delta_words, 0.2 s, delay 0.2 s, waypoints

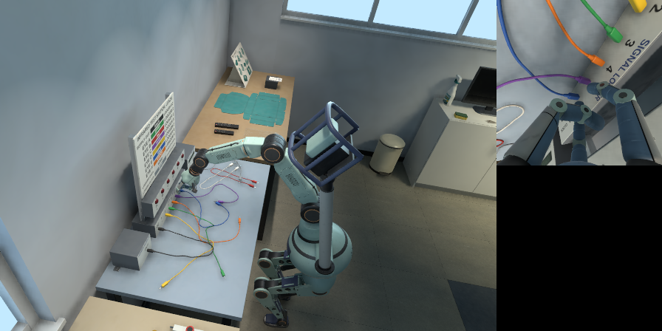R -226 1159 1251, -40 91 7, -90 -41 15, 32, tips 0 27 106, 20 11 147, -19 11 147. Base. Camera 1236, 6 61 79, 100 -10 0

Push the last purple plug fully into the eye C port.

R right 30 up 10 open 1t500500501i500500500m499500500 B500500500
